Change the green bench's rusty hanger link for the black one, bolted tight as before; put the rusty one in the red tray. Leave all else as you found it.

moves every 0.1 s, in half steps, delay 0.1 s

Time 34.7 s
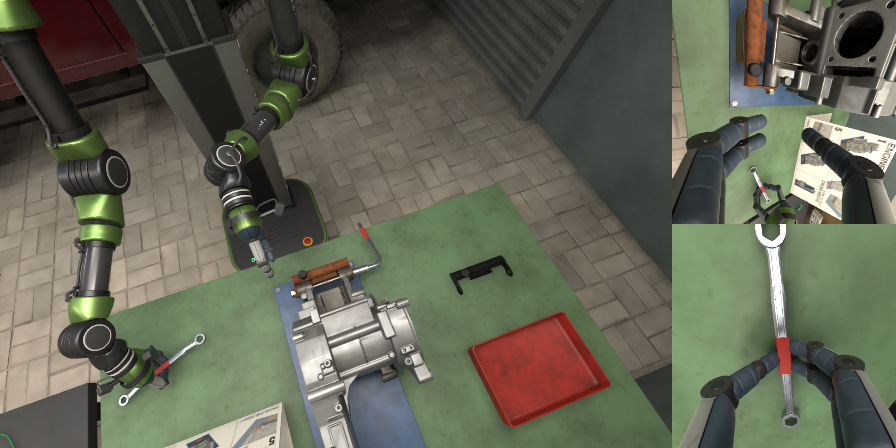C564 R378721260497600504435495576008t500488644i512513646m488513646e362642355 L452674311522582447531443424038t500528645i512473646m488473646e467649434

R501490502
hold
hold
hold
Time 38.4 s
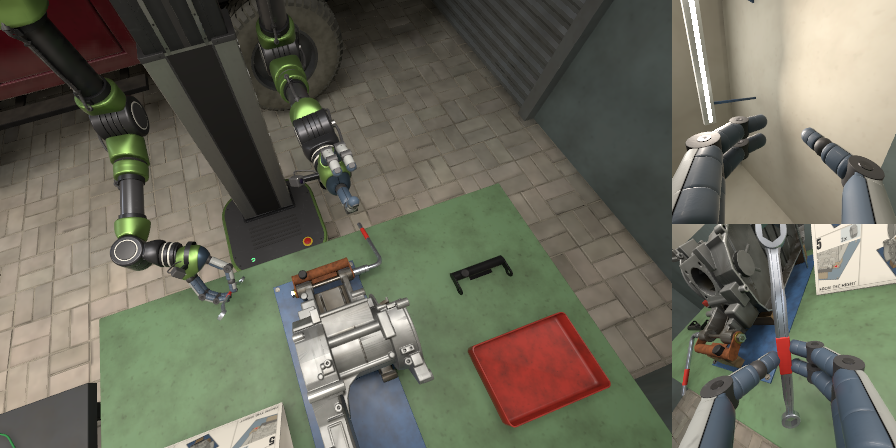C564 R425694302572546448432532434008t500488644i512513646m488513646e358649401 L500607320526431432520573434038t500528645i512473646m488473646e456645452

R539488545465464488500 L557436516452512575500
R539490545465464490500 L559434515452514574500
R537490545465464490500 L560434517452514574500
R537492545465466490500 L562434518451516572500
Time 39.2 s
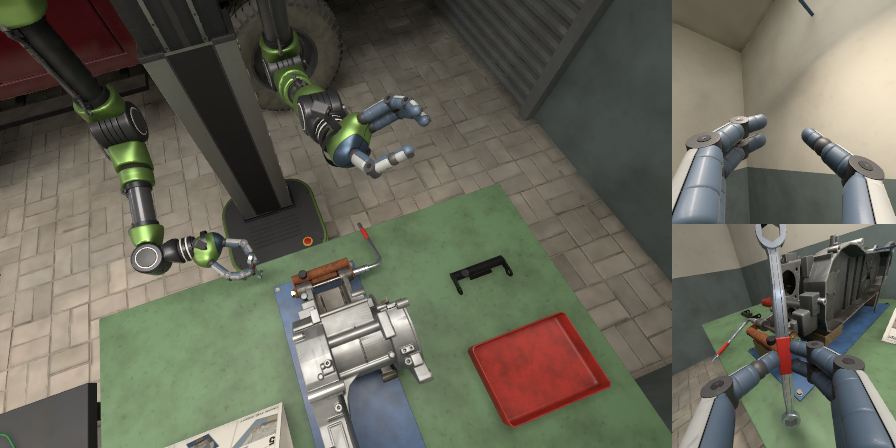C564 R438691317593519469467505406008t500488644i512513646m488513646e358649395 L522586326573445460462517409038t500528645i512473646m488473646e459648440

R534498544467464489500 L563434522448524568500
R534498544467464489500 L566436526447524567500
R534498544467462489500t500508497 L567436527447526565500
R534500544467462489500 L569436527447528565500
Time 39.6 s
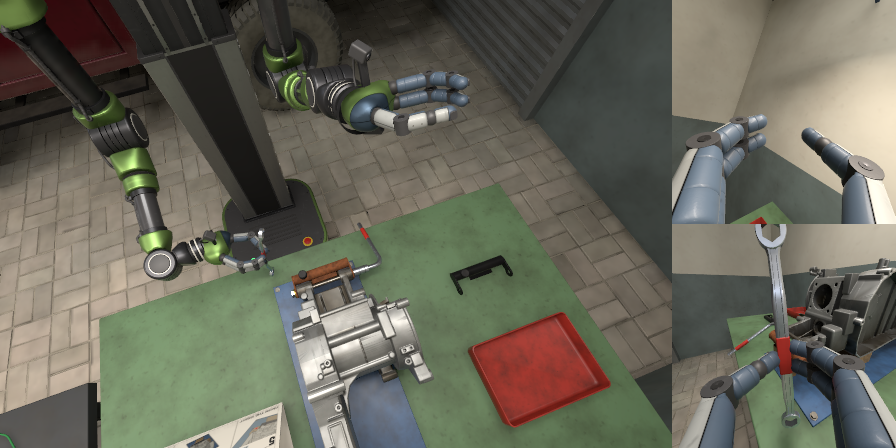C564 R445691324599508486487488402008t500488644i512513646m488513646e360649390 L533576329586465462452473417038t500528645i512473646m488473646e462649430

R534500542467462489500 L569436527446530563500
R533500540470464490500 L571436528444532563500
R531500539472466490500 L570436531444534561500
R528500535474468491500 L570438531445534559500
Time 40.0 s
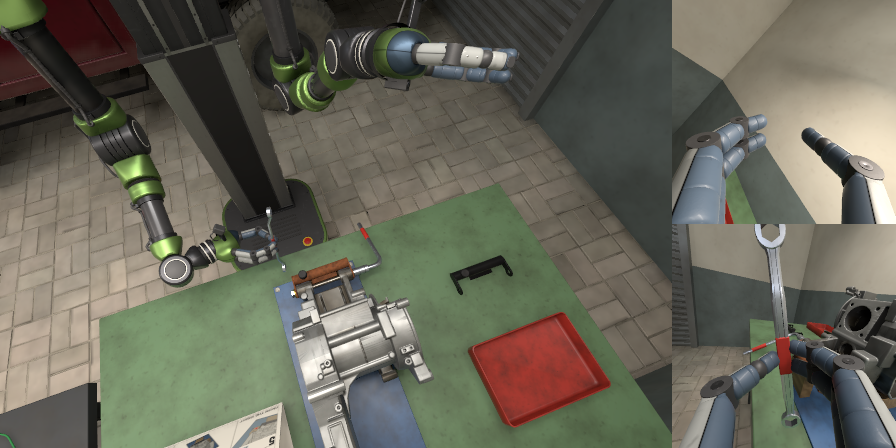C564 R450691332600501506507470405008t500487644i512513646m488513646e363649383 L545566333588484454457433440038t500528645i512473646m488473646e468649420

R521500529479472492500 L564440532448534556500
R517498522484478495500 L559444530451532551500
R510498514 L548454527459528542500
R505498509496494499500 L538464522468522533500
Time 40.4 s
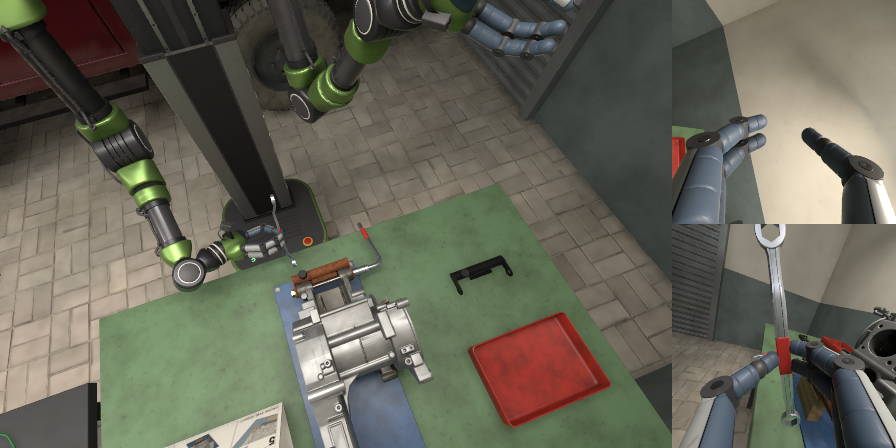C564 R454691336598498522519459411008t500487644i512513646m488513646e366648378 L556557338580496440474408471038t500528645i512473646m488473646e480647411

R499498504 L521478514481514520500
hold
L499496504497502503500
hold
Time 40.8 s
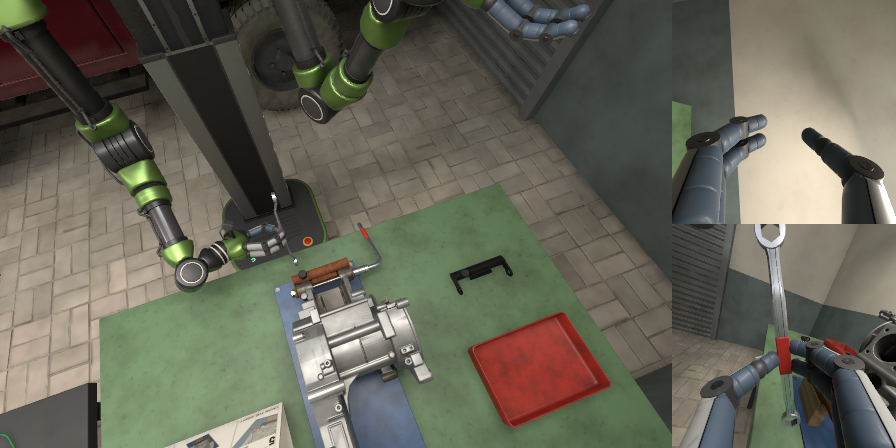C564 R455691337597499523520458412008t500487644i512513646m488513646e367648378 L560553339575498434483403483038t500528645i512473646m488473646e486645408

hold
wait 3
L494498502
hold
hold
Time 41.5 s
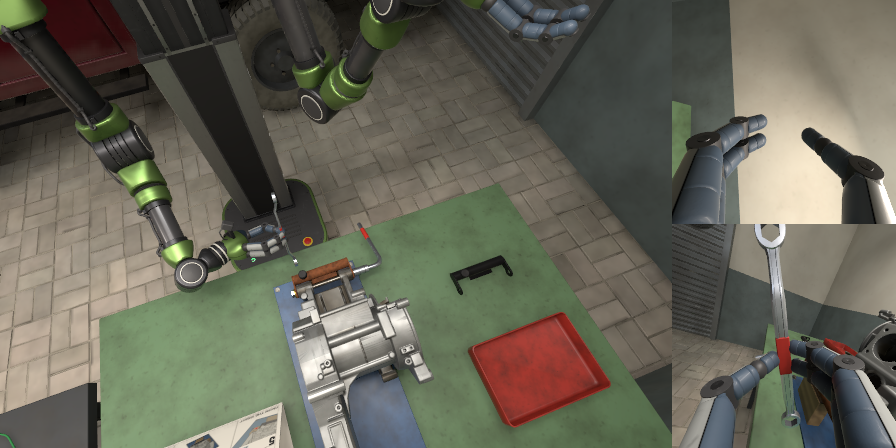C564 R455691337597499523520458412008t500487644i512513646m488513646e367648378 L560553340575498434483403484038t500528645i512473646m488473646e486645408

L497498503
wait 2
B500499500
B502491502
B505476505
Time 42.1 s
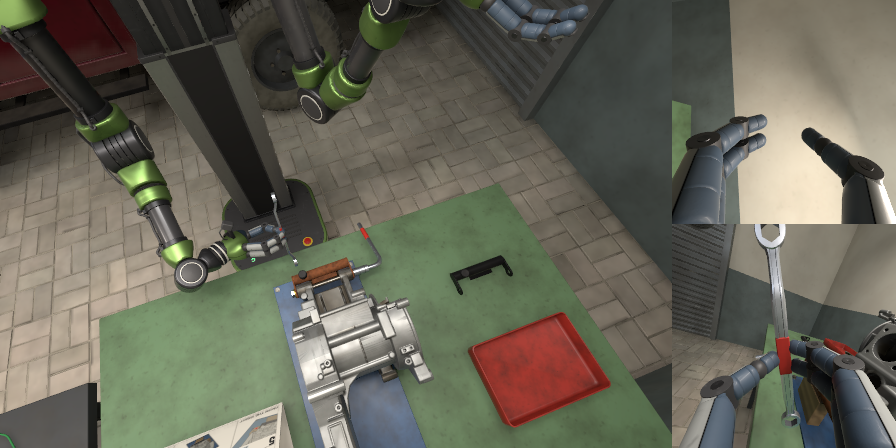C564 R455691337597499523520458412008t500487644i512513646m488513646e367648378 L560554340575498434483403484038t500528645i512473646m488473646e486645408

B509461508
R488498495499500498500 B510454509
B510456509
B507468506
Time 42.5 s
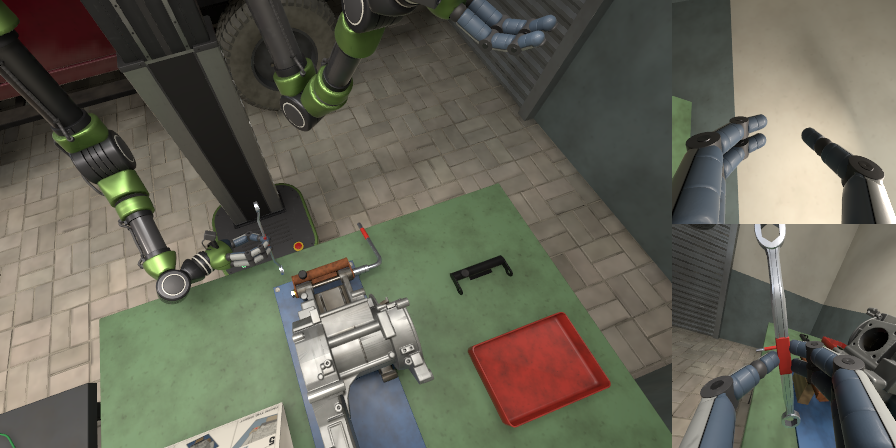C564 R443691330597498525522458412008t500487644i512513646m488513646e356648370 L548553334577498436483403483038t500528645i512473646m488473646e474645403

B503485503
hold
hold
hold
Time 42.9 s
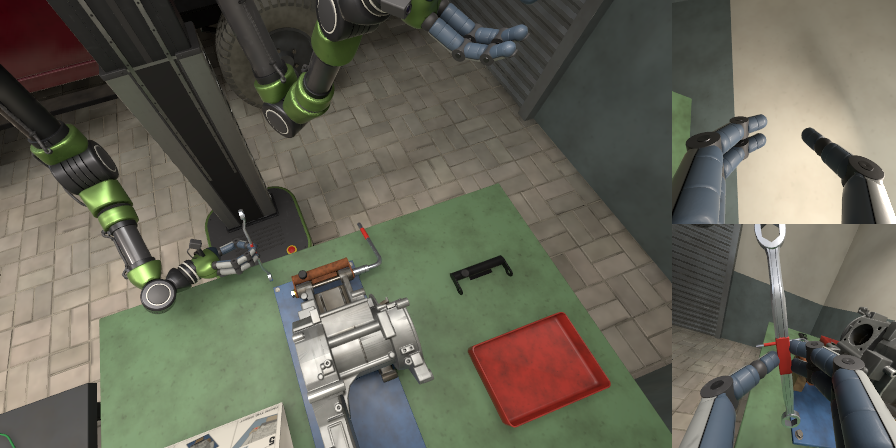C564 R438691327596498526523457413008t500487644i512513646m488513646e349648365 L543553333577498437484403483038t500528645i512473646m488473646e467645399

hold
hold
hold
hold
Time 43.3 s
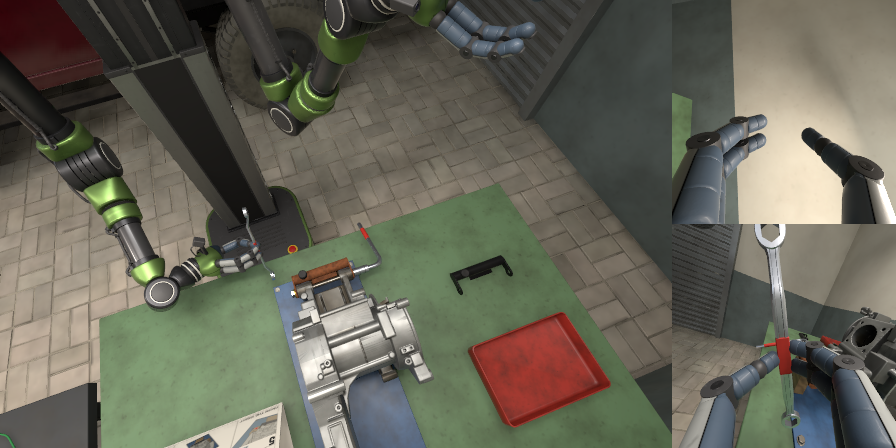C564 R439691327597498526523457412008t500487644i512513646m488513646e350648365 L544553333577498437484403483038t500528645i512473646m488473646e468645400

hold
hold
hold
hold
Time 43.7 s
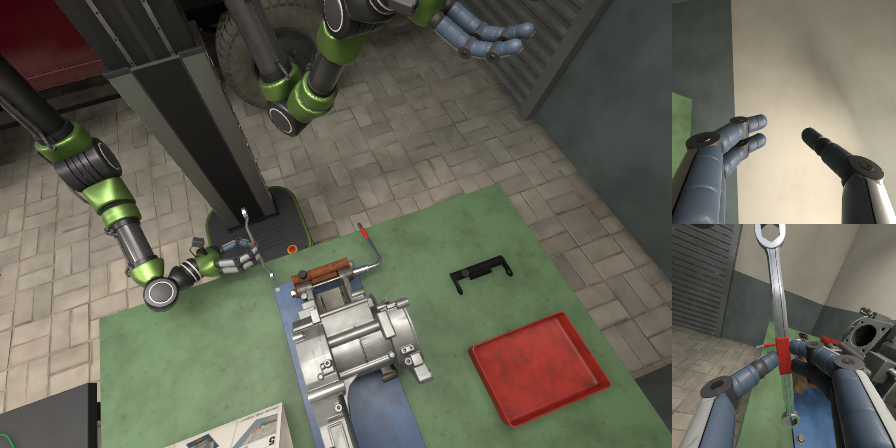C564 R439691327596499526523457413008t500487644i512513646m488513646e349648365 L544554333577498437484403483038t500528645i512473646m488473646e468645400

hold
R506488479497500499500
R518476457495500497500
R530462428493502498500
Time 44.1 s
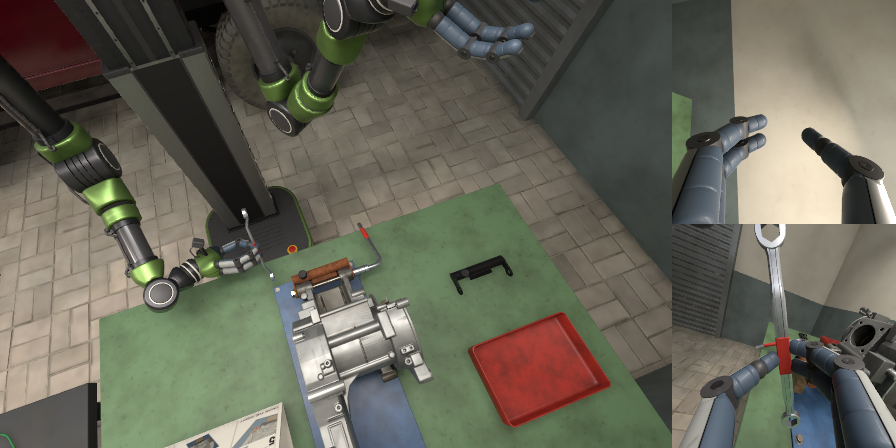C564 R439690326597498526523457413008t500487644i512513646m488513646e350648365 L544553333577498437484403483038t500528645i512473646m488473646e468645400

R536454414491502497500
R535452410491502497500
R535452418491502497500
R536460439494500495500
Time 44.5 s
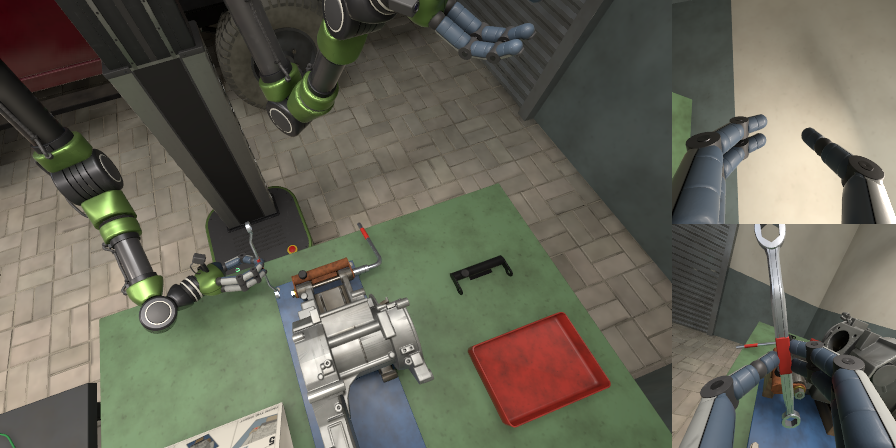C564 R445683312597498525521452415008t500487644i512513646m488513646e355645355 L544554333577498437484403483038t500528645i512473646m488473646e468645400

R534466462496500495500
R526478482
hold
hold
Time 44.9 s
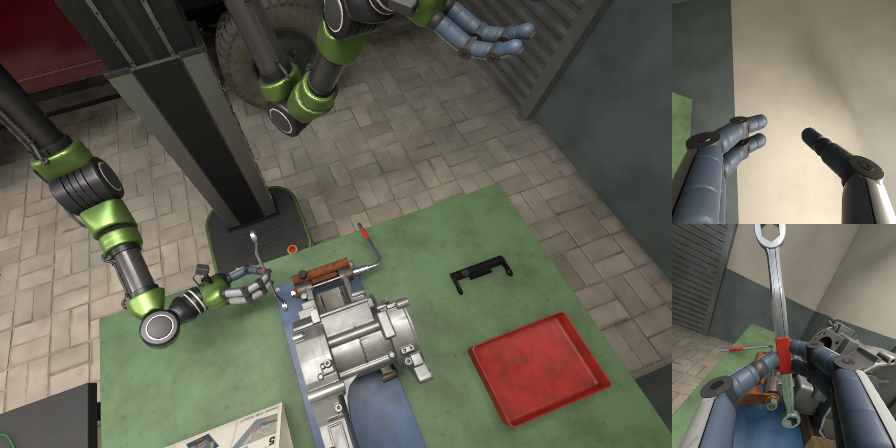C564 R451678305597496526520450416008t500487644i512513646m488513646e360642347 L544553333577498437484403483038t500528645i512473646m488473646e468645400

hold
hold
hold
hold
R496498501
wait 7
R499504509
R498508520502498499500
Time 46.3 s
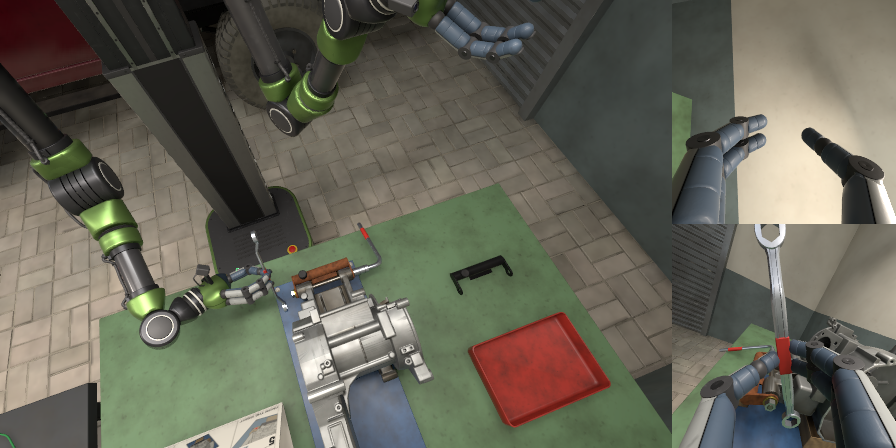C564 R451678305597496525520450416008t500487644i512513646m488513646e360642346 L544553333577498437484403483038t500528645i512473646m488473646e468645400

R500516534503498501500
R499518538504498501500
R494518529506494494500
R487516512508490485500
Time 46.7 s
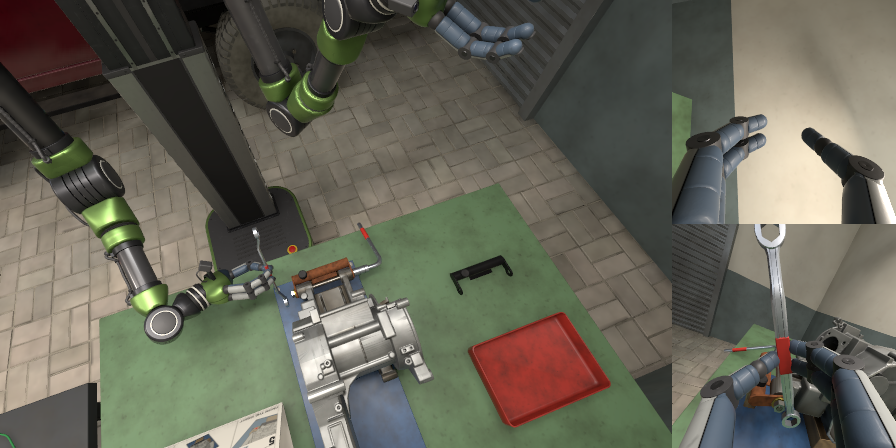C564 R451681309596496526521451415008t500487644i512513646m488513646e359643349 L544553333577498437484403483038t500528645i512473646m488473646e468645400

R482512497508488479500
R482510491508488479500
R485508492507488481500
R488504495504490486500
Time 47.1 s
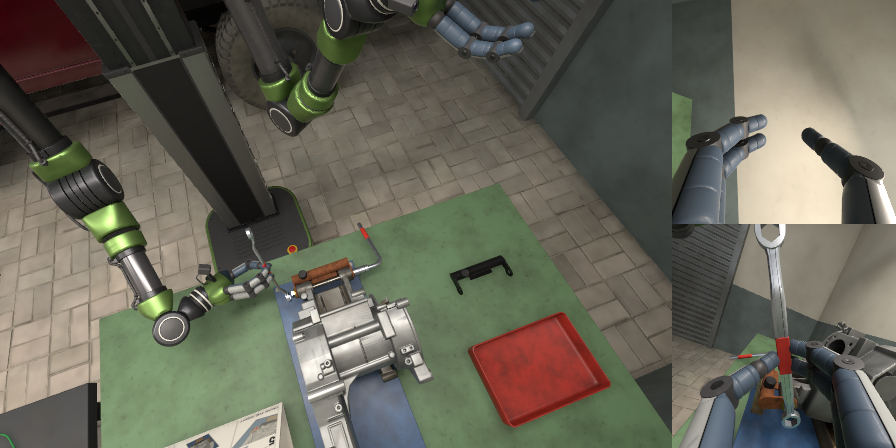C564 R449683310594486531521453414008t500487644i512513646m488513646e363639342 L544554333577498437484403483038t500528645i512473646m488473646e468645400

R494500500501494491500
R499498503
R504498505
R506498506
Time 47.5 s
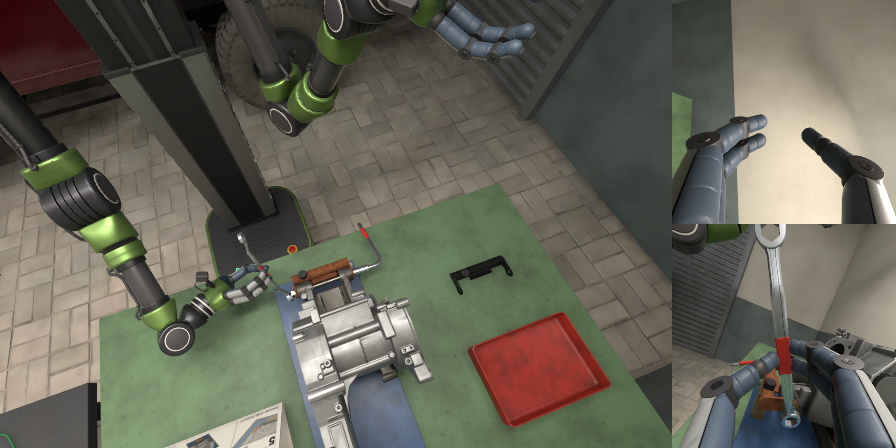C564 R448684309591479535522453414008t500487644i512513646m488513646e367634334 L544553333577498437484403483038t500528645i512473646m488473646e468645400

R506496505
R503494503
hold
R497494505
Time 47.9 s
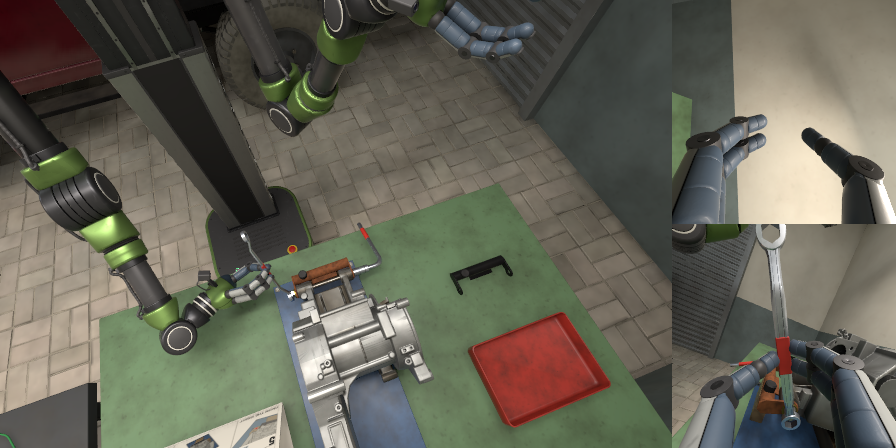C564 R449684309591479535522453414008t500487644i512513646m488513646e368634334 L544553333577498437484403483038t500528645i512473646m488473646e468645400

R497494505
R495492506
hold
R499492504
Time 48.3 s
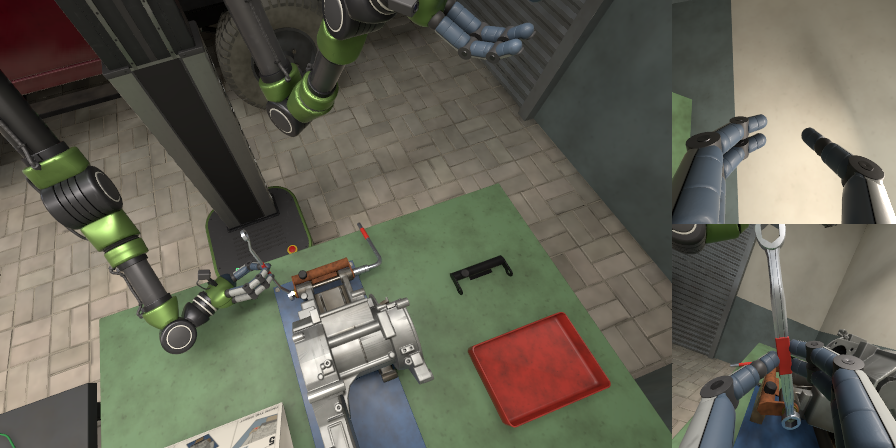C564 R449683310591479535522453414008t500487644i512513646m488513646e367635335 L544553333577498437484403483038t500528645i512473646m488473646e468645400

R506492506498504507500
R514490512494510514500
R517490516494512521500
R517490516494512521500
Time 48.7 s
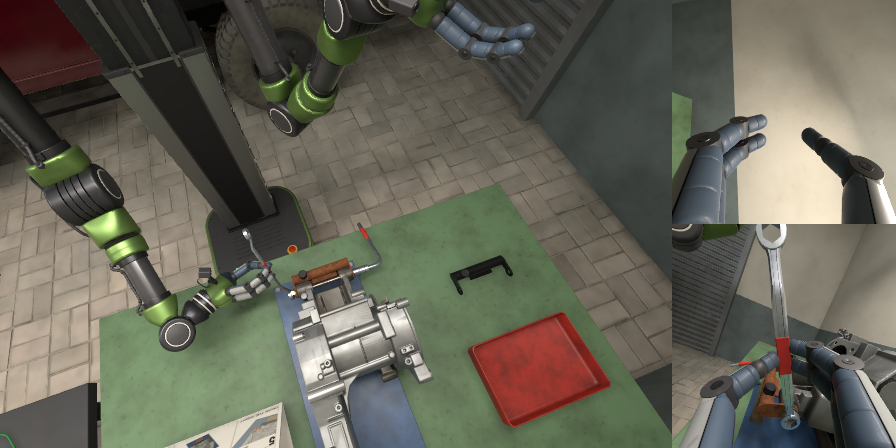C564 R450682310593483534522453414008t500487644i512513646m488513646e365638340 L544554333577498437484403483038t500528645i512473646m488473646e468645400

R518492511495512518500
R518494509494510514500
R513498507
R510500505497504505500
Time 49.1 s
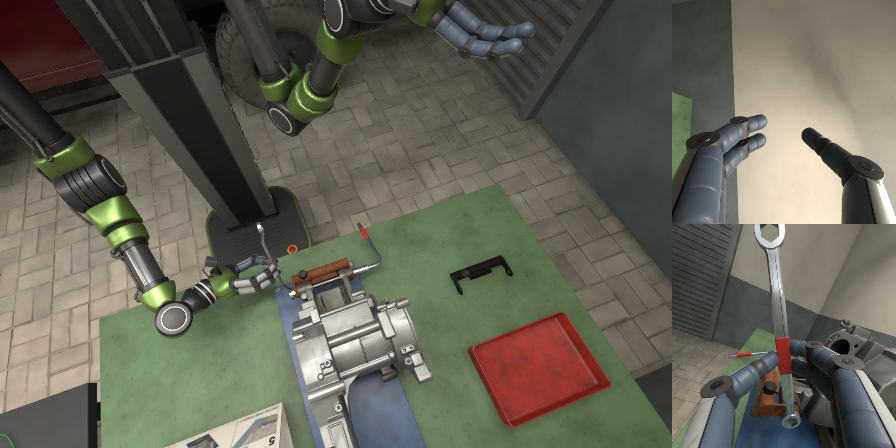C564 R454681312596495527522453415008t500487644i512513646m488513646e361642349 L544553333577498437484403483038t500528645i512473646m488473646e468645400

R509498503499504504500
R510496505498504507500
R510496505498504507500
R508498506
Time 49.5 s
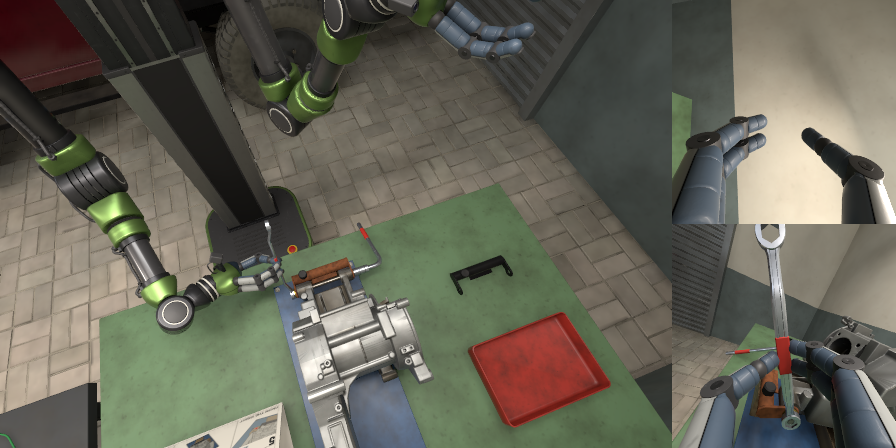C564 R456681313597498525521452415008t500487644i512513646m488513646e360643351 L544553333577498437484403483038t500528645i512473646m488473646e468645400

R501500502499500498500
R491502499502496493500
R489500497
hold
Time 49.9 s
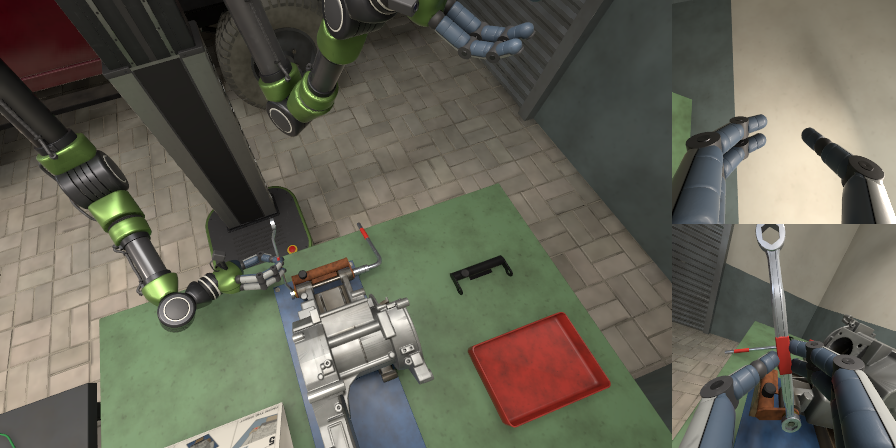C564 R456682313597499525521452415008t500487644i512513646m488513646e360643351 L544553333577498437484403483038t500528645i512473646m488473646e468645400

hold
R498500501499500498500
hold
hold
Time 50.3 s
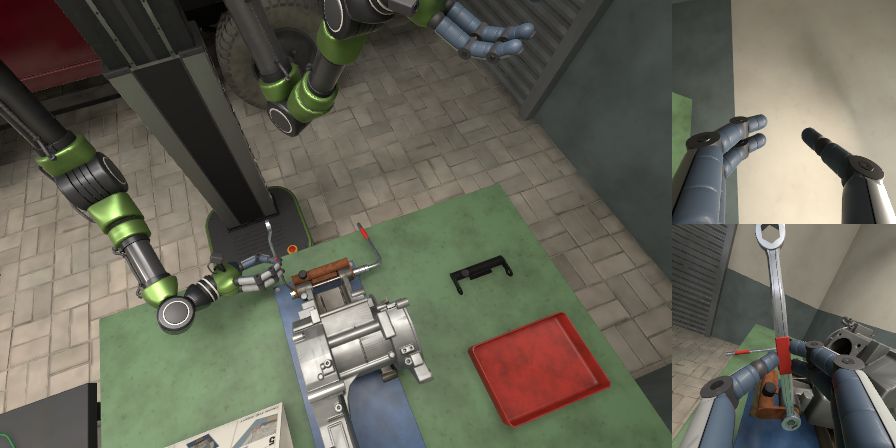C564 R456682313597497526521452415008t500487644i512513646m488513646e361643350 L544553333577498437484403483038t500528645i512473646m488473646e468645400

R498498501t500508497i500491496
hold
hold
hold
hold
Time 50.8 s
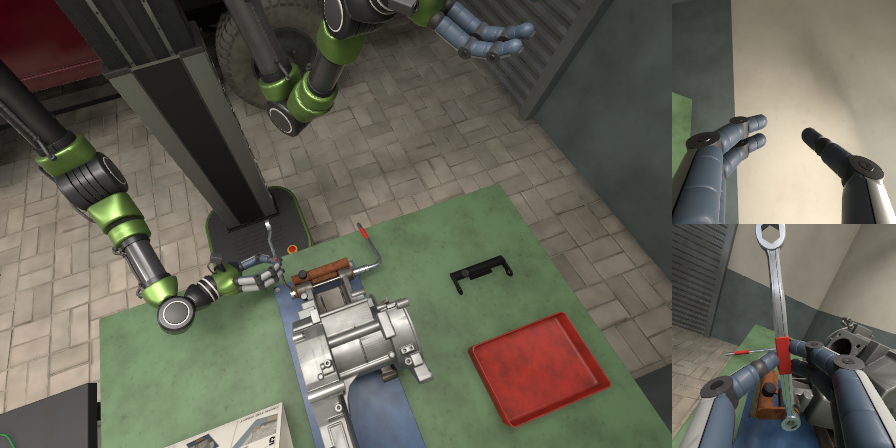C564 R456682313597497526521452415008t500487644i512512646m488512646e361643350 L544553333577498437484403483038t500528645i512473646m488473646e468645400

hold
R501498502501500502500
R506498505499502503500
R510498505498502507500
R511498507498504507500
R503498503501500502500
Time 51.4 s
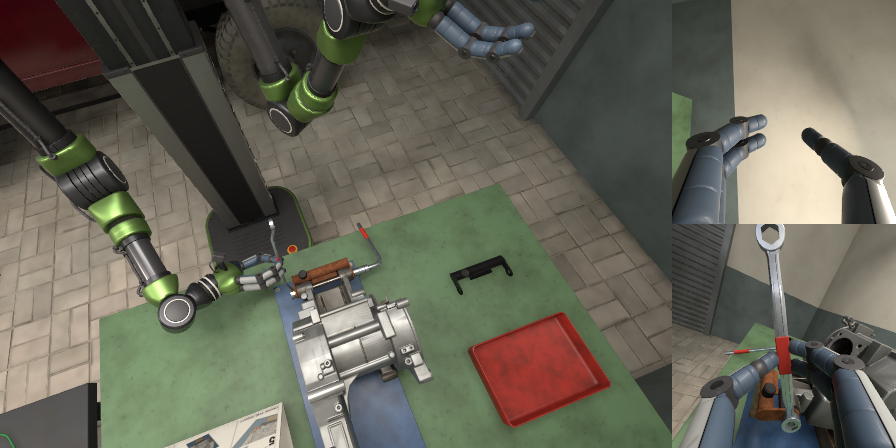C564 R457681313597499525522452415008t500487644i512512646m488512646e361643351 L544553333577498437484403483038t500528645i512473646m488473646e468645400

R494500500502498493500
R491500497
hold
R496498499499498498500
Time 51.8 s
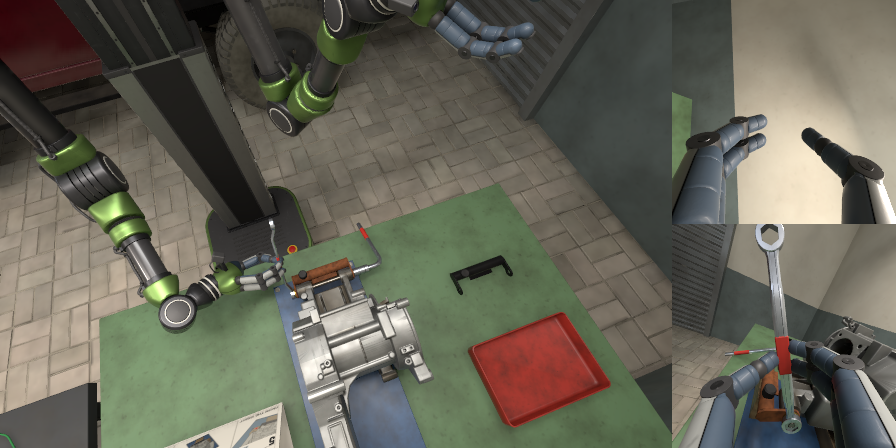C564 R456682313597497526521452415008t500487644i512512646m488512646e361643351 L544553333577498437484403483038t500528645i512473646m488473646e468645400

hold
hold
hold
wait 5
R496500501503498495500
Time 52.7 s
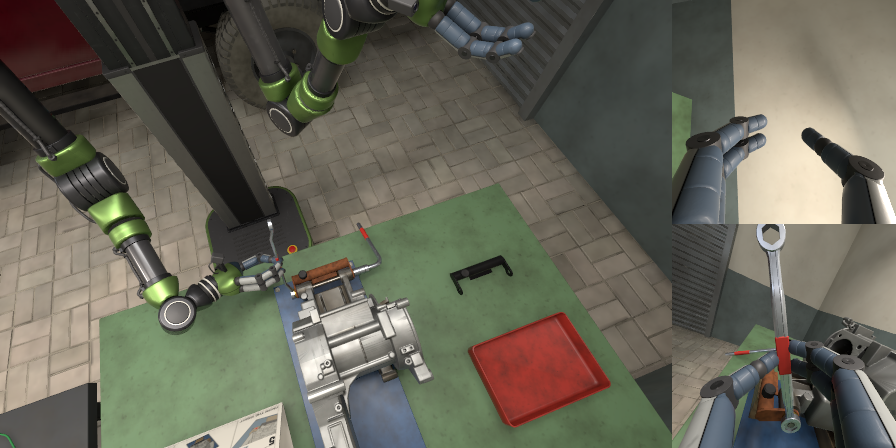C564 R456682313596497526522452415008t500487644i512512646m488512646e361643350 L544553333577498437484403483038t500528645i512473646m488473646e468645400

R496502499503494491500
R495502497504492486500
R495500497504492484500
R496500499504492484500
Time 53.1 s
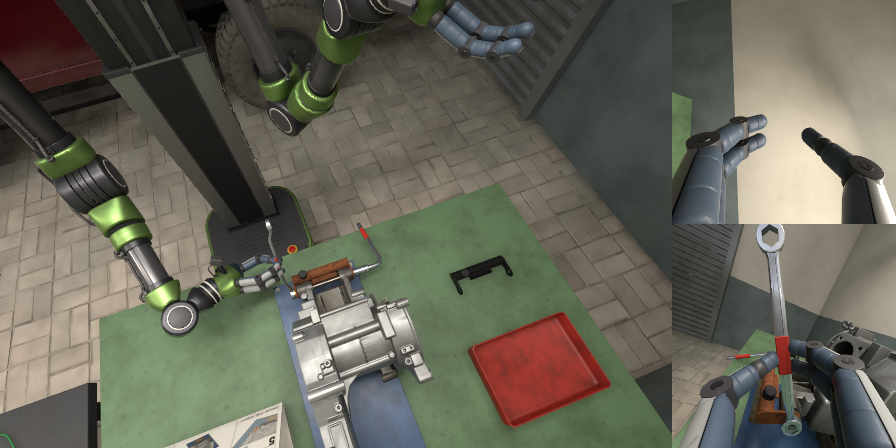C564 R456682313595491529522452415008t500487644i512512646m488512646e363641347 L544553333577498437484403483038t500528645i512473646m488473646e468645400

hold
R499500503500500500500
R499498503497504509500
R499496503497506509500
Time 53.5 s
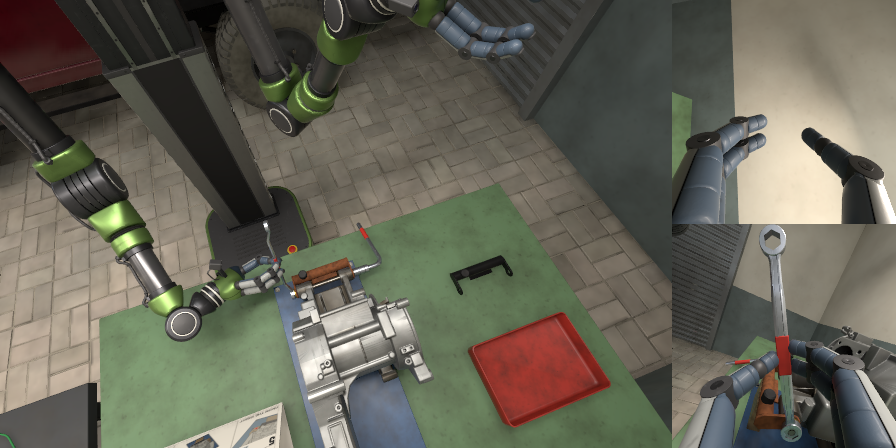C564 R456682313594487531521452415008t500487644i512512646m488512646e365639343 L544554333577498437484403483038t500528645i512473646m488473646e468645400

hold
R498498501
hold
hold
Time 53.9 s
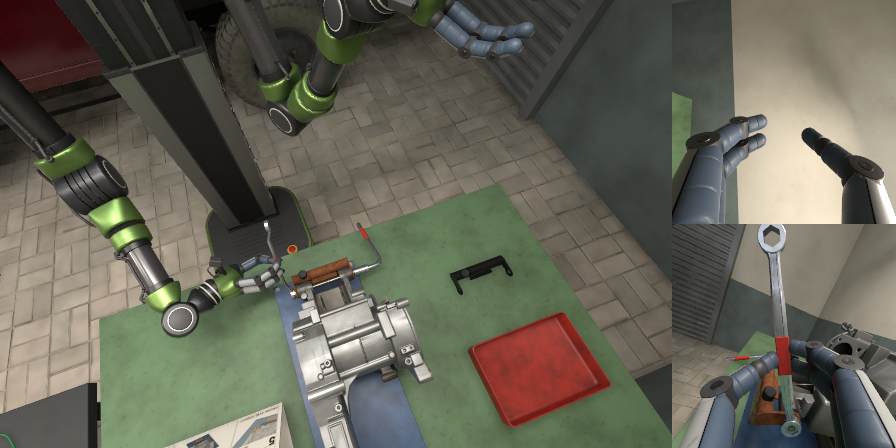C564 R456682313595491529521452415008t500487644i512512646m488512646e363641346 L544553333577498437484403483038t500528645i512473646m488473646e468645400

hold
hold
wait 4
Rt500505498i500495498m500496498 L489532497506502505500
Rt500501500i500499500m500499500 L480568489512504511500
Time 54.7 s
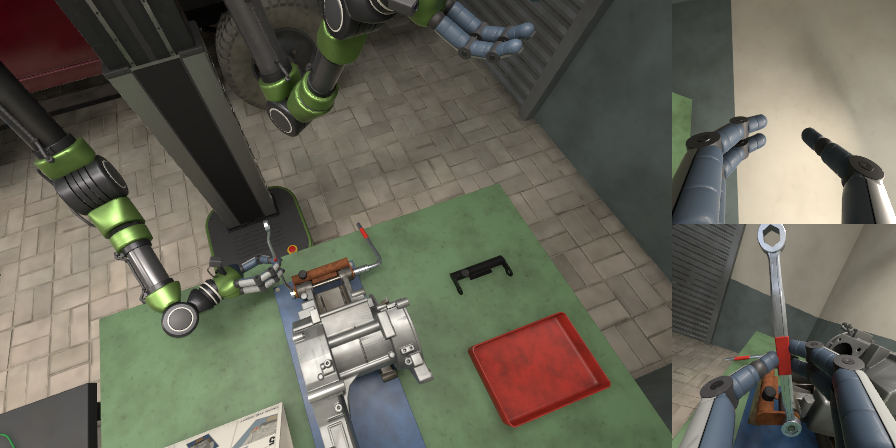C564 R455682313595490529521452415008t500487644i512512646m488512646e363641347 L544554333577498437484403483038t500528645i512473646m488473646e468645400

Rt500499500i500501500m500501500 L470610484520506519500
R497496503 L464632480524506522500
R494482508t500499500i500502500m500502500 L462644478526508523500
R491466518t500497500i500503500m500503500 L461650476527508525500
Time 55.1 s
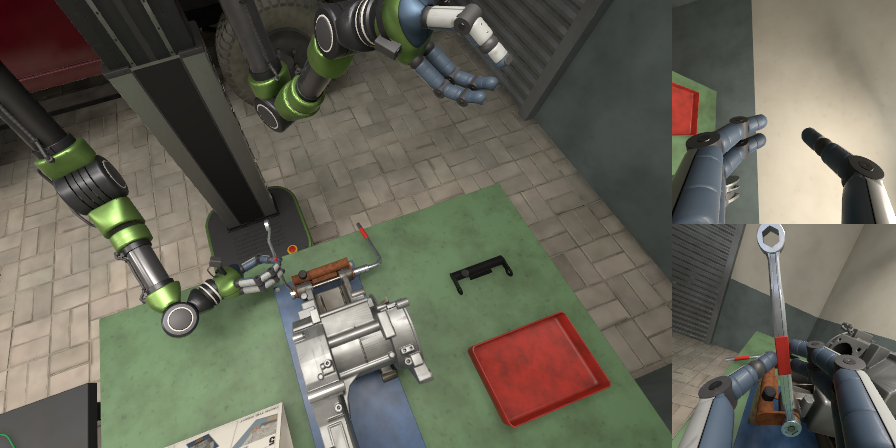C564 R455682313595490529521452415012t500485645i512514646m488513646e363641347 L540572330575513435493404473038t500528645i512473646m488473646e459647406

R486446529t500488500i500511500m500512500 L460650479529510525500
R484434536t500476500i500519501m500520501 L461650481529510525500
R488428541501496502500t500473500i500525501m500525501 L459650481529510525500
R494428542499494504500t500482500i500520500m500519500 L459650481529510525500
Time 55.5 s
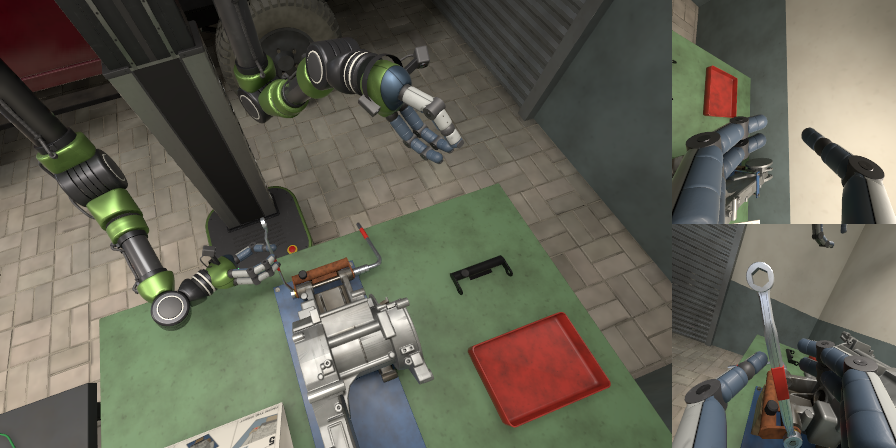C564 R454673317595491529521452415042t500468645i512527647m488527647e358644354 L533597326568533435504409458038t500528645i512473646m488473646e447649415

R510434547500486513500t500492500 L458650479529510525500
R526440551500478519500 L461650481529510525500
R540446555501472523500i500502500m500502500 L459650481529510525500
R548452552501472525500 L459650483526510523500
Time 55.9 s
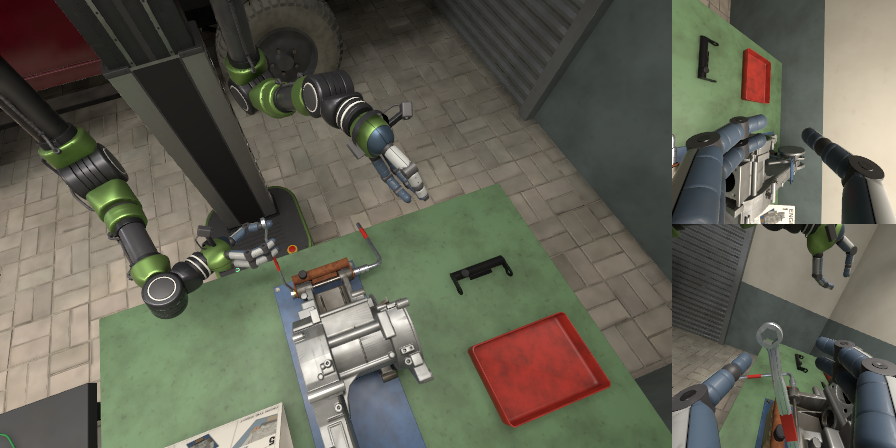C564 R456663325593499537532454417070t500456645i512543646m488542647e357646359 L526623323559552439514419444038t500528645i512473646m488473646e440649422

R550468547499480517500 L457652484526510523500
R552484540 L457650488526510523500
R545498532499496503500 L455650491526510523500
R536500522 L452648494525508521500
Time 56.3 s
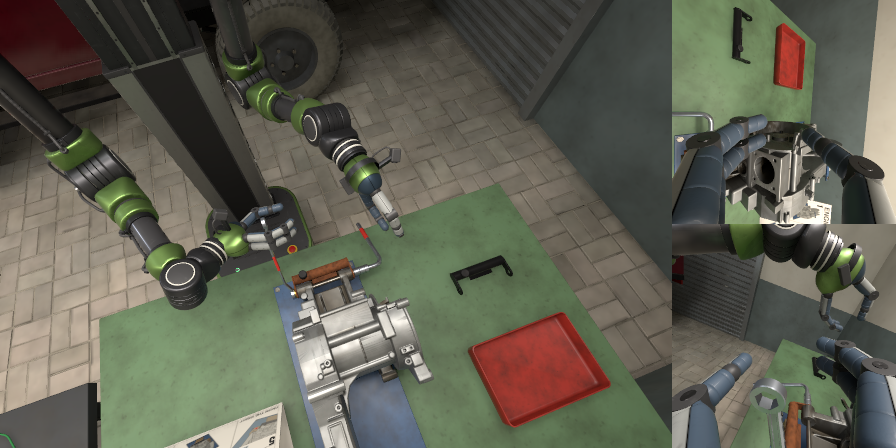C564 R464658333588507546545457421070t500456645i512543647m488543647e363644356 L519649320547569445520430431038t500528645i512473646m488473646e437648427

R521500514 L451650498524508522500
L449648503521508521500
R501500504 L450640509519508521500
L454628512516506518500
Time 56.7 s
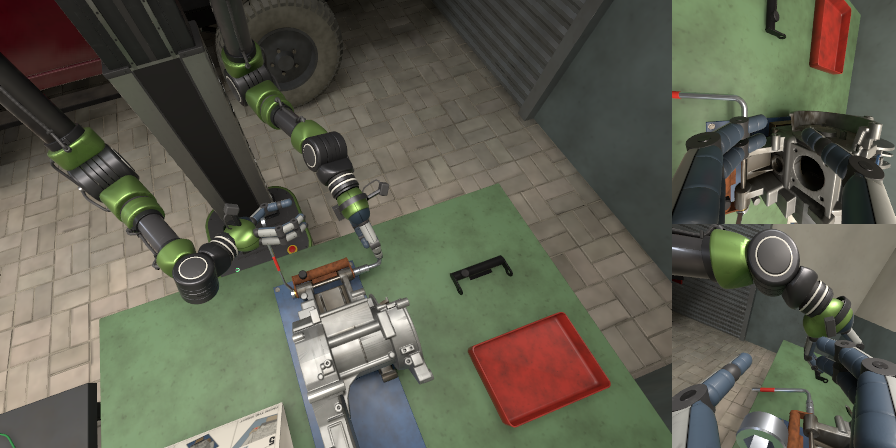C564 R468658335588508547545458422070t500456645i512543647m488543647e365643356 L511674319536581453525443422038t500528645i512473646m488473646e436648429

L460606512513504515500
L468584510510502512500
L480550508
L489524505
